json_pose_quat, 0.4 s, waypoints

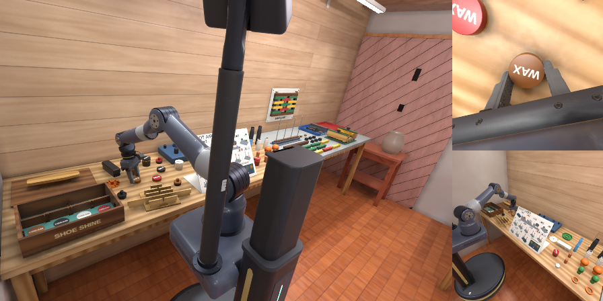R 634 137 20, -15 -14 -98, -68 73 0, 48. Base. Camera -440 472 688, 69 -61 -39, -61 -78 12
{"arm": {"position": [0.634, 0.137, 0.020], "rotation": [0.095, 0.364, -0.926, 0.039], "gripper": 0.048}, "base": [0.000, 0.000, 0.000]}

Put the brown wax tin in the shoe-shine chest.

{"arm": {"position": [0.633, 0.141, 0.087], "rotation": [0.095, 0.348, -0.932, 0.038], "gripper": 0.043}}
